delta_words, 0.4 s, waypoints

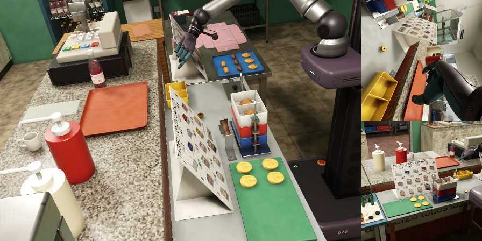R -88 653 1413, -62 78 -9, -1 -12 -99, 47, tips 15 4 125, 14 89 126, 6 44 74, -10 40 66, -21 39 60. Base. Camera 872, -7 56 82, 99 13 0

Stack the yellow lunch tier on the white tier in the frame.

R left 42 down 134 away 45 tipaway 7 ccw 5 tipright 5t500500500i500500500m500500500r500500500l500500500 B500500500
